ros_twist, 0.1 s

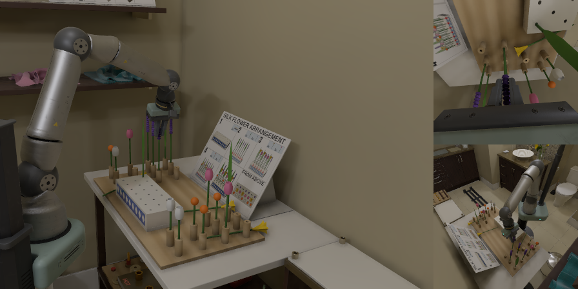R 514 -180 213, 27 26 -93, -70 72 0, 12. Camera -920 -733 670, 93 21 -31, 24 -97 4

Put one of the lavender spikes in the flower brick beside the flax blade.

twist: {linear: {x: -0.002, y: 0.003, z: 0.086}, angular: {x: 0.00, y: 0.00, z: 0.00}}
gripper: {position: 0.010}
